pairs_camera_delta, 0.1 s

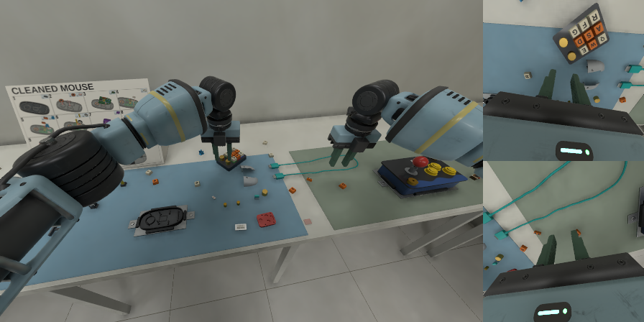R 309 3 544, -1 73 69, 100 1 1, 30. L -60 -15 568, 0 73 69, 100 0 0, 30. Base. Head 0 43. Camera 457, 0 -73 -68

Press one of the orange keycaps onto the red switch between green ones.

R: position x=+0 y=+0 z=+0 | L: position x=+0 y=+0 z=+0 | base forward=+0 left=-11 turn_left=-0.1 | head pan=+0.0 tilt=-0.1
